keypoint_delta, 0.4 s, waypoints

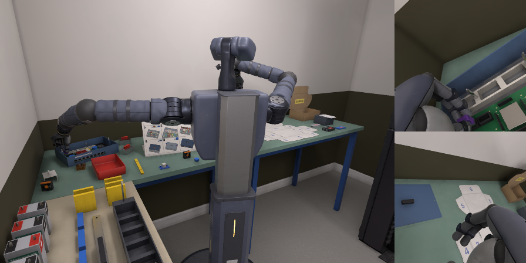R 237 218 1471, -1 100 0, 36 0 93, 29, tips 15 25 124, 24 69 125, 7 69 125, -10 40 66, -21 39 60. L -725 491 1166, -4 100 3, 77 6 -63, 2, tips 15 -38 124, 24 -54 126, 7 -56 125, -10 -43 56, -22 -42 51. Base. Camera 547, 0 31 95, 100 -1 0

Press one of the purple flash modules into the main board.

R500500500t500500500i501500499r500500500l500500500 L499511500498500503505501497t508458474i493527485m497523485r500500500l500500500 B500500500
